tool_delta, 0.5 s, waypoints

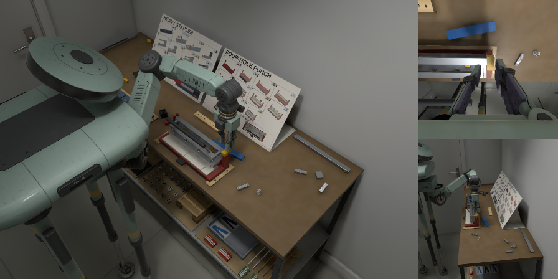R 65 1040 963, 0 100 0, 71 0 -71, 28. Base. Camera 1201, 0 73 68, 100 0 0

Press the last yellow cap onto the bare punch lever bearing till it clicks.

R500500500 B507543501
